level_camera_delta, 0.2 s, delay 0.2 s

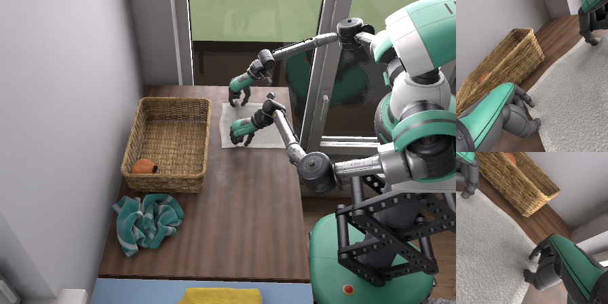R 43 1125 1349, -3 100 -1, -98 -3 -17, 11, tips 15 28 123, 16 65 124, 6 43 70, -10 40 62, -21 39 56. L 48 1125 1127, -4 100 0, 98 4 -19, 14, tips 15 -26 124, 15 -68 125, 6 -44 68, -10 -41 61, -21 -40 55. Base. Camera 1141, 0 72 69, 100 0 0

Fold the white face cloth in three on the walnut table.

R500506501500500500489t502521494i502481494m500500496r500501496l500501497 L498506499500500500486t502477493i503522493m500500498r500500497l500500499 B500500500
